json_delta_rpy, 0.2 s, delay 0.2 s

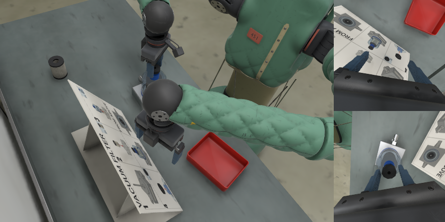R 608 -216 176, 0 0 -100, 98 18 0, 50. L 847 -18 208, 0 0 -100, 0 100 0, 110. Camera 1153 170 897, -49 -28 -82, -60 79 9

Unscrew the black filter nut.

{"right": {"position": {"x": 0.2, "y": -0.6, "z": -0.6}, "rotation": {"roll": -0.1, "pitch": 0.0, "yaw": -0.2}}, "left": {"position": {"x": 0.2, "y": -0.5, "z": -0.2}}}
